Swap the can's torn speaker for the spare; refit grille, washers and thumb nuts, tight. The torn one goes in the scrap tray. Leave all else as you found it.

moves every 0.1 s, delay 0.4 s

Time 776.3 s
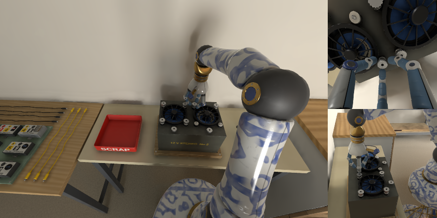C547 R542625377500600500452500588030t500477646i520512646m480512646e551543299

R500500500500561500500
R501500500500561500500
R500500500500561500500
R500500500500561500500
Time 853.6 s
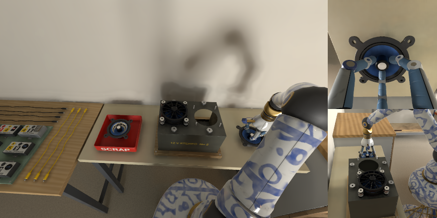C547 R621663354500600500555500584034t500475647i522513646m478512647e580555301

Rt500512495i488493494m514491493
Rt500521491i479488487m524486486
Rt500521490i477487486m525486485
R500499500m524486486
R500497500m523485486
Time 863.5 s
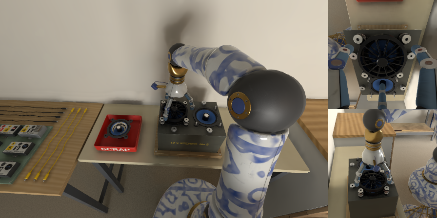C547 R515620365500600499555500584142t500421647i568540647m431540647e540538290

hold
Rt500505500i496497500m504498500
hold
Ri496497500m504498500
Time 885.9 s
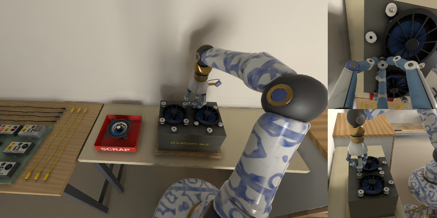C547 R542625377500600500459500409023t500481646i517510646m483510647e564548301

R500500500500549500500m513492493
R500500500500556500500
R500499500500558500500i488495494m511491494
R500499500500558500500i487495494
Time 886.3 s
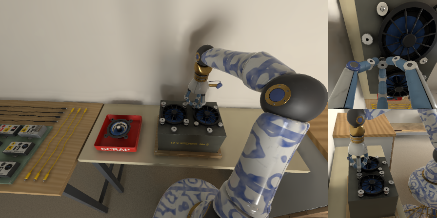C547 R542625377500600500441500419020t500482646i516509646m485510646e563547301

R500499500500558500500
R500499500500558500500
R500499500500558500500
R500499500500558500500
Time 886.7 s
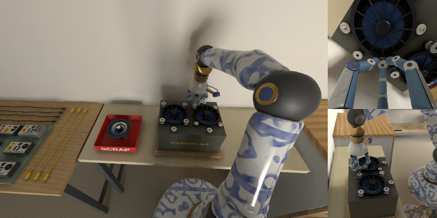C547 R542625377500600500401500488019t500483646i516508646m485510646e558545300

R500499500500558500500
R500499500500558500500
R500499500500558500500
R500499500500558500500e496499500
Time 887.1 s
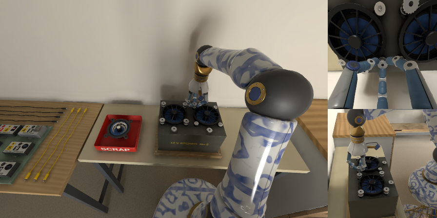C547 R542625377500600500418500558019t500483646i516508646m485509646e553544299

R500499500500558501500i487496494m510491494
R500499500500558501500
R500499501500558500500
R500499501500558500500
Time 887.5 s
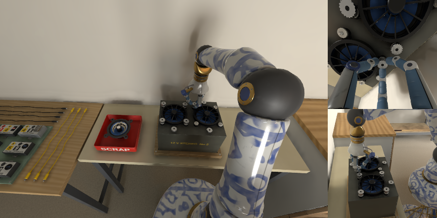C547 R542625377500600500500500600019t500482646i516508646m485509646e549543299

R500499500500558500500
R500499500500558500500
R500499500500558500500
R500499500500558500500
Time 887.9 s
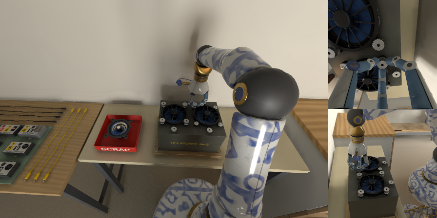C547 R542626377500600500575500566019t500482646i515509646m484508646e547543299

R500499500500558500500
R500499500500558500500
R500499500500556500500
R500499500500551500500
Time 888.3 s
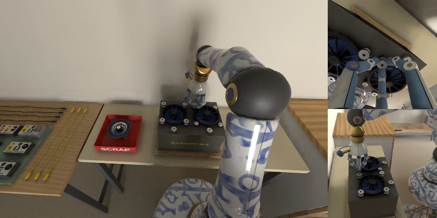C547 R542626377500600500599500488019t500482646i515509646m484508646e543542298

R500499500500542500500
R500499500500525500500i489495494m512492493
hold
hold
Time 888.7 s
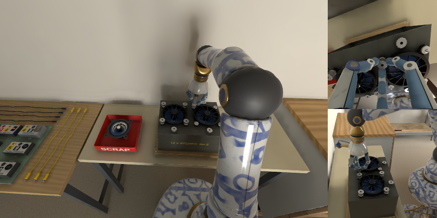C547 R542626377500600500559500419019t500482646i515509646m484508646e540542298

hold
Rt500505498i494497497m506496497
R500498500500498500500t500499500i499500500m500500501
R500497500500490500500i501500500m499500500
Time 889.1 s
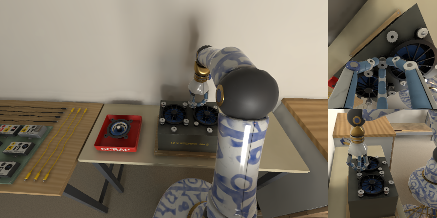C547 R542626377500600500531500405019t500483646i515509646m484509646e539542298

R500498500500479500500t500498500i501501500m499500500
R500499500500464500500t500498500i501501500m499501499
R500500500500450500500i501501499m499501499
R501500500500443499500
R501500500500443500500i501500500m499501500
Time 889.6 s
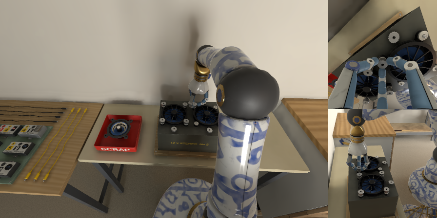C547 R542625377500600500541500409023t500481646i517510646m482509647e539542298

R500499500500443500500e511500499
R500499500500442500500t500499500i501500501m499501500
R501500499500442500500t500498500
R500500500500442500500i501500500
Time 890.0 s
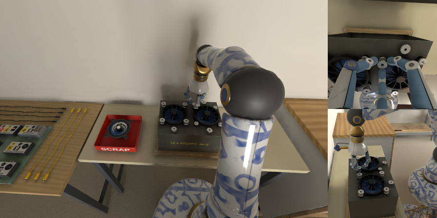C547 R542625377500600500591500458026t500479646i518511645m481510646e541542298

R500500500500442500500i501500500
R500500500500442500500
R500500500500442500500
R500500500500442500500
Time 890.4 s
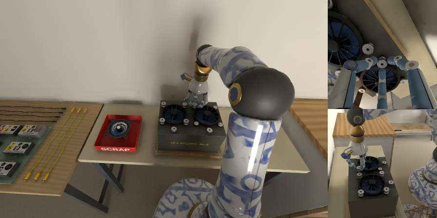C547 R542625377500600500592500540028t500478646i519511646m480511646e545542298

R500500500500442500500
R500500500500442500500
R500499500500442500500
R500499500500442500500
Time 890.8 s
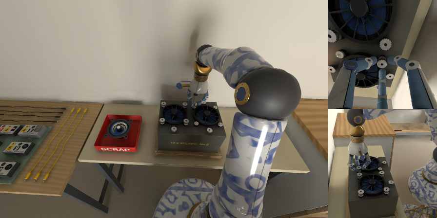C547 R542625377500600500531500595029t500477646i520511646m480511646e548543298

R500500500500442500500e512503501
R500500500500442500500
R501500500500442500500
R500500500500443500500
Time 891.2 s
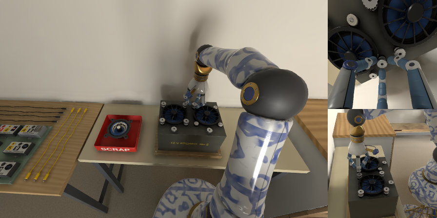C547 R542625377500600500458500591029t500477646i520511646m480511646e551543299

R500500499500442500500
R500500499500442500500
R500500500500442500500
R500500500500444500500
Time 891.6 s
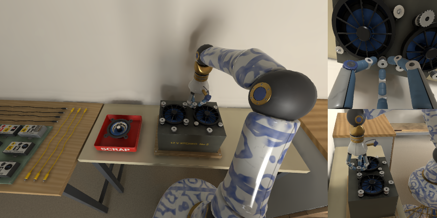C547 R542625377500600500402500519029t500477646i520511646m480511646e555544299

R500500500501450500500e514505502
R500499500501458500500
R500499500500475500500
R500500500
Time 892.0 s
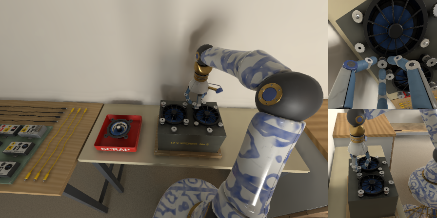C547 R542625377500600499421500439029t500477646i520511646m480511646e560546300

R500500500500499500500
hold
Rt500502500i498499500m502499500
R500501500t500504500i496498500m504498500
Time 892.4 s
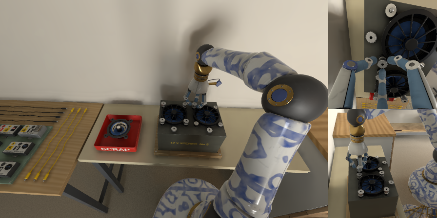C547 R542625377500600500460500409029t500477646i520511646m480511646e564547301

R500501500500501500500
R500501500t500504500i496498500m504498500
R500501500500501500500t500504500i501500500m499500500
R500501500500501500500t500502500i501500500
R500501500500503500500t500502499i495497498m505497498
R500501499500510500500t500506497i489494495m511494495
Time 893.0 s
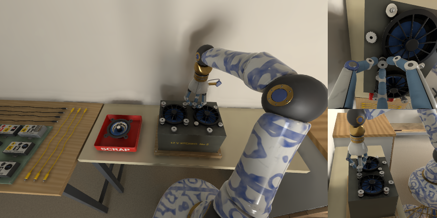C547 R542625377500600500459500409023t500480646i517510646m483510646e564547301

R500500499500519500500t500509495i485492493m515492493
R500500500500535500500t500510495i487493493m513492493
R500500500500549500500m512493494
R500499500500556500500t500509496
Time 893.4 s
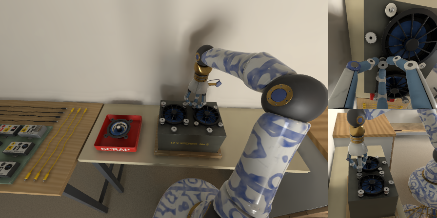C547 R542625378500600500457500410022t500482646i517510646m483510646e564547301

R500499500500558500500m512492494
R500500500500558500500
R500499500500558500500
R500499500500558500500
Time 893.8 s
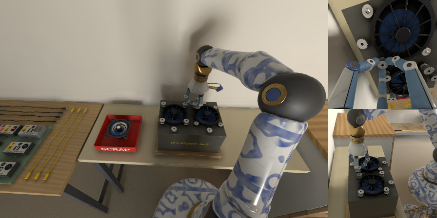C547 R542626377500600500421500439019t500483646i516508646m484509646e561546300

R500500500500558500500
R500500500500558500500
R500499500500558501500
R500499500500558501500
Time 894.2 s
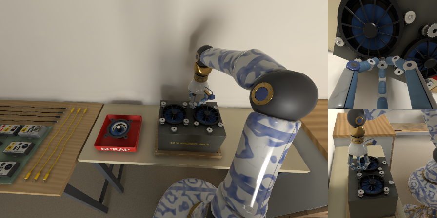C547 R542626377500600500402500519019t500483646i516508646m484509646e556544299

R500499500500558500500
R500499501500558500500
R500499501500558500500
R500499500500558500500
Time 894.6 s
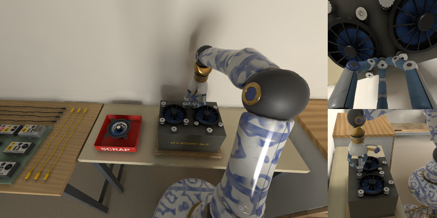C547 R542626377500600500449500586019t500483646i516508646m485509646e551543299

R500500500500557500500e496499500
R500500500500558500500
R500499500500558500500
R500499501500558500500
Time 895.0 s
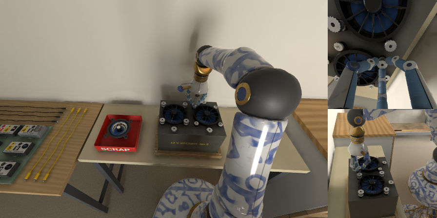C547 R542626377500600500521500598019t500482646i516508646m485508646e547543299

R500499500500558500500
R500499500500558500500i488494494m511492493
R500499500500558500500
R501499500500558500500
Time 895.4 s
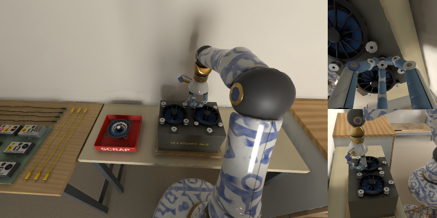C547 R542626377500600500592500540019t500482646i516508646m484508646e545543299

R500499500500557500500
R500499500500550500500
R500499500500541500500
R500499500500525500500
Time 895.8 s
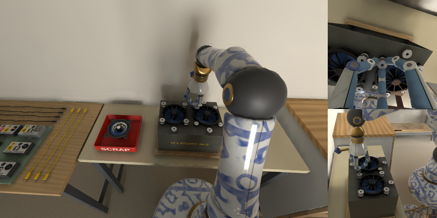C547 R542626377500600499591500458019t500483646i516508646m484508646e542543299

hold
hold
hold
Rt500505498i494497497m506496497
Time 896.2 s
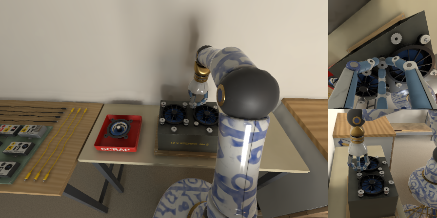C547 R542626377500600500545500411019t500483646i515508646m484508646e539543299

R500498500500498500500t500499500i499500500m501500500
R500498500500490500500i501500500m499500500
R500498500500479500500t500498500i501500500m499501500
R500498500500464500500t500498500i502500500m498501500
R500499500500451500500
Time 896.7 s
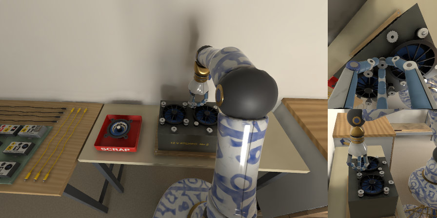C547 R542626377500600500531500405019t500483646i516508646m484508646e538543299

R500500500501444500500i501500499
R501500500501442500500t500499500i501501500
R501500499500442499500t500498500i501502500m500501500
R500500500500442500500m500502500e510501500
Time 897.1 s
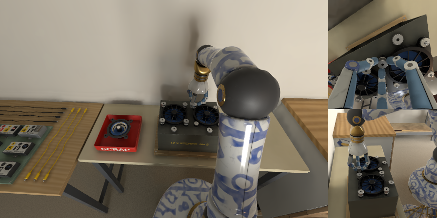C547 R542625377500600500558500419024t500480646i518510647m482509646e539542299

R500500500500442500500i501501500
R501499500500442500500m499501500
R500500500500442500500
R499500500500442500500
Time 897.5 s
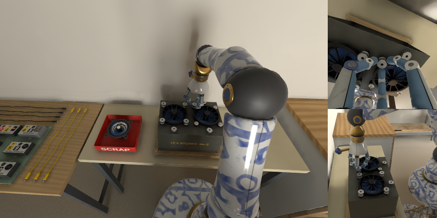C547 R542625377500600500599500488027t500479646i519510646m481510647e542542298

R500500500500442500500
R500500500500442500500
R500500500500443500500
R500500500500442500500
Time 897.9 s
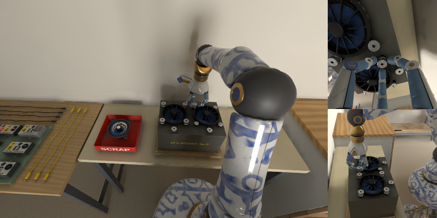C547 R542625377500600500581500559029t500477646i519511646m480511647e546543298

R500499499500442500500e512501501
R500499500500443500500
R501500500500443500500
R500501500500442500500
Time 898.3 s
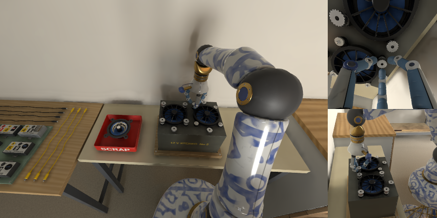C547 R542625377500600500499500600029t500477646i519511646m480511647e549543299

R500500500500442500500
R500499500501442500500
R500500500501442500500
R500500500500442500500
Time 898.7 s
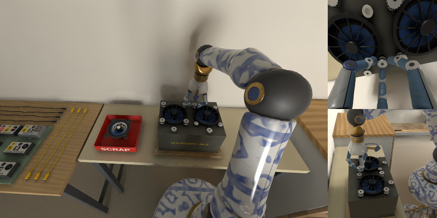C547 R542625377500600500425500566029t500477646i519511646m480511647e553544299

R500500500500442499500
R500500500500443499500
R500500499500449500500e514506502
R500500500500458500500
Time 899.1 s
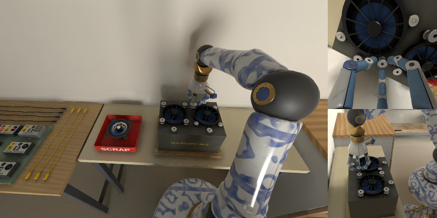C547 R542625377500600500401500487029t500477646i519511646m480511647e557545299

R501499500500475500500
hold
hold
hold
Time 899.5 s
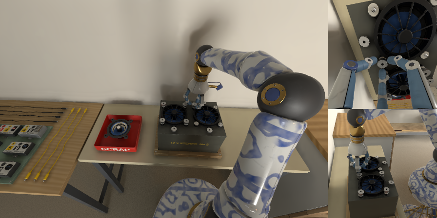C547 R542625377500600500434500425029t500477646i520511646m480511647e562547300

R499501500t500504500i496498500m504498500
hold
R500502500500501500500t500504500m504498500
Rt500504500i501500500m505498500
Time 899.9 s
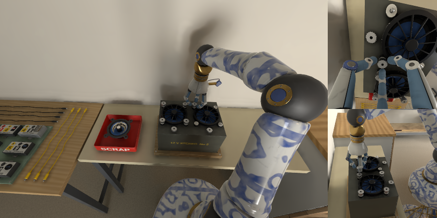C547 R542625377500600500460500408029t500477646i519511646m480511647e564547301

R500501500500501500500t500501500i498499499m502499499
R500501500500503500500t500505498i492496497m507496496
R501501499500510500500t500508496i487493494m512493493
R500500499500519500500
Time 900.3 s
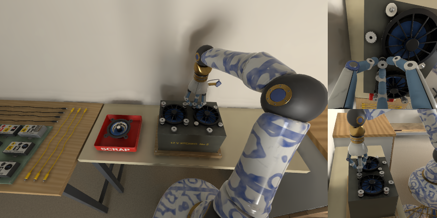C547 R542625377500600500459500409023t500481646i517510647m483510647e564547301

R500500500500535500500m511494495
R500500500500549500500
R500500500500556500500t500508496i488495494m511493494
R500500500500558500500t500509496i487494494m511492494
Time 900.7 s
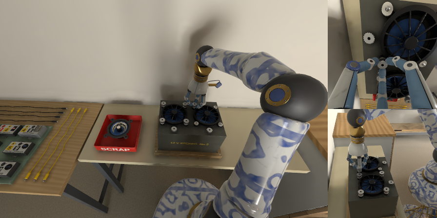C547 R542626377500600500450500413020t500482646i516509646m484509646e564547301

R500500500500558500500
R500499500500558500500
R500500500500558500500m511492494
R500500500500558500500
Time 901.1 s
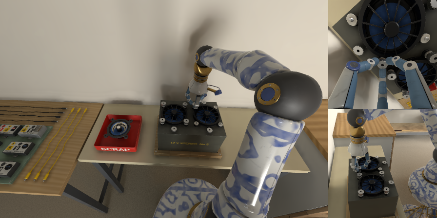C547 R542626377500600500410500457019t500482646i516508646m485510646e559545300

R500499500500558501500
R500499500500558501500
R500500500500558500500
R500500500500558500500
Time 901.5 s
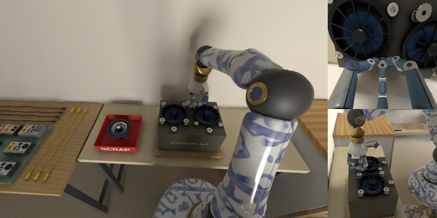C547 R542626377500600500413500549019t500482646i516508646m485509646e554544299

R500499500500558500500i486495494m511491494
R500499500500558500500
R500500500500558500500e496499500
R500500500500558500500
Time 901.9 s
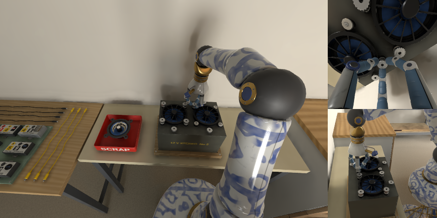C547 R542626377500600500478500598019t500482646i516508646m485509646e550543299

R500500500500558500500
R500499500500558500500
R500499500500558500500
R500500500500558500500
